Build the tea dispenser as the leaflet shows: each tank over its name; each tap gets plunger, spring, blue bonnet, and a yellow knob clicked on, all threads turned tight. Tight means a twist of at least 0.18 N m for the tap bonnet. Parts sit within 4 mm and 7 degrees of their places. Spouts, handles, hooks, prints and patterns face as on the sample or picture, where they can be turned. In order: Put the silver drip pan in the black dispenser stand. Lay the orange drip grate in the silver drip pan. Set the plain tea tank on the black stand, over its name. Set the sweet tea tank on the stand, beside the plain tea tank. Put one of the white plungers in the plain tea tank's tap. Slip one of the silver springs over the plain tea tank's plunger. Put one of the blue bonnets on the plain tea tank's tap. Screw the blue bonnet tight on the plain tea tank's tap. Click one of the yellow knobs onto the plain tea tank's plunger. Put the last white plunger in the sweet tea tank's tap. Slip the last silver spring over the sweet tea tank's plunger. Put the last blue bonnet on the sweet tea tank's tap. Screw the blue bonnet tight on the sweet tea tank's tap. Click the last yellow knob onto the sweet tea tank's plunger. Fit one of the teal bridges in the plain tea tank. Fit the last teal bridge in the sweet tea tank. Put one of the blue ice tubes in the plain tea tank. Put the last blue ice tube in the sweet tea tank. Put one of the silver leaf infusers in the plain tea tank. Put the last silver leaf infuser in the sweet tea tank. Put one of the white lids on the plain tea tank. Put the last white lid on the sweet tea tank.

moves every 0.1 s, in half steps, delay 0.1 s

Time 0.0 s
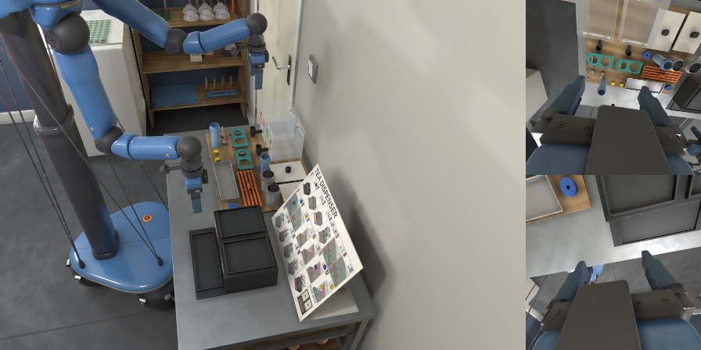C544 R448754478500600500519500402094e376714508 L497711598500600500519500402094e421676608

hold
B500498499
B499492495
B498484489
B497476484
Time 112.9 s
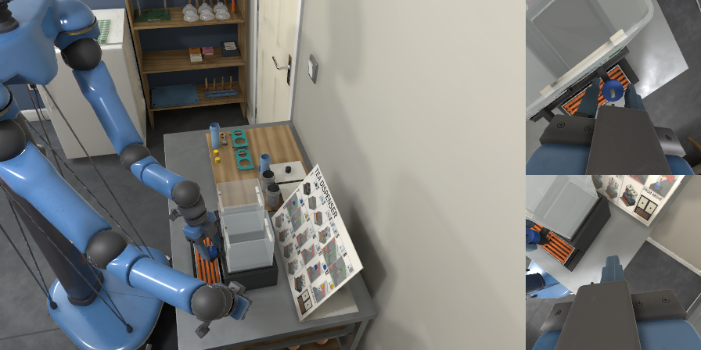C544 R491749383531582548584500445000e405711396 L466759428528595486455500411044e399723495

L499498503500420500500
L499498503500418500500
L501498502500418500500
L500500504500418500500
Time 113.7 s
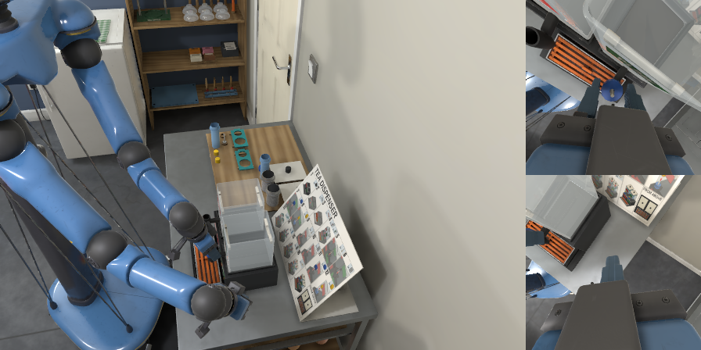C544 R491749383531582548584500445000e405711396 L465759429522595523571501430044e405706480

L499498503500436500500
L496498502500454500500
L498498501499476498500
L500500500
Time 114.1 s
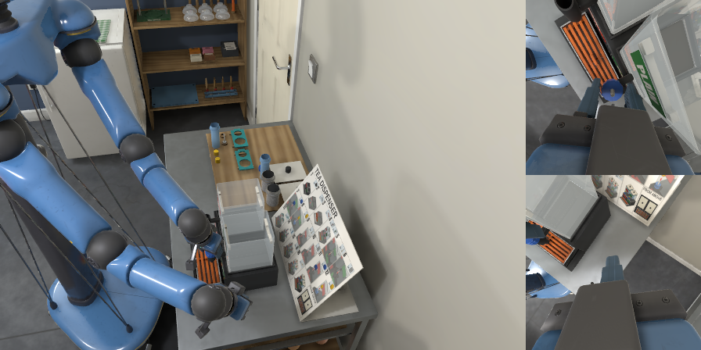C544 R491749383531582548584500445000e405711396 L465759429513595529591500459035e409696476

hold
L498500501500500500500
hold
L500500500
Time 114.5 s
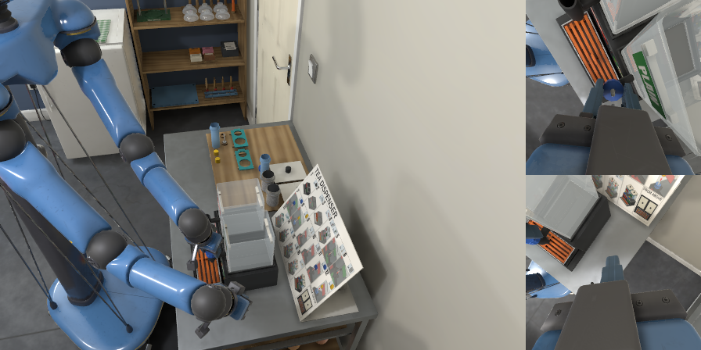C544 R491749383531582548584500445000e405711396 L465759429512595529591500460034e409696476

hold
hold
L500500500500516500500
L500502500500532500500
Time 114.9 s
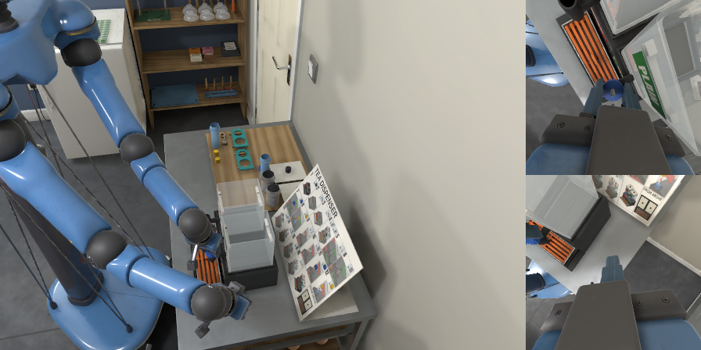C544 R491749383531582548584500445000e405711396 L465759429514595528589501455034e409698476

L502502499500550500500
L502502499500564500500
L500502500500570500500
L499502498500570500500
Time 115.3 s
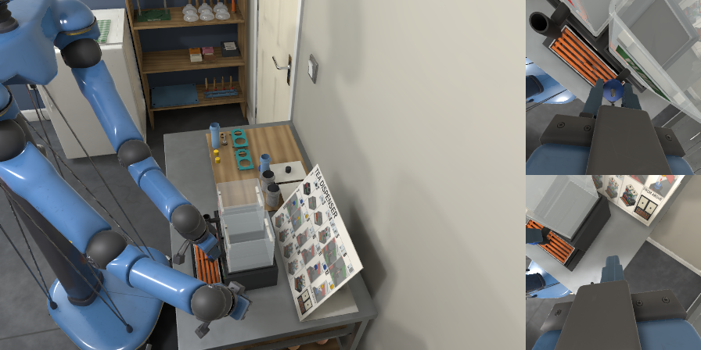C544 R491749383531582548584500445000e405711396 L465759429525595520561501421034e404709482

L501502497500570500500
L501502497500572500500
L500502500498572501500
L500502500500570500500
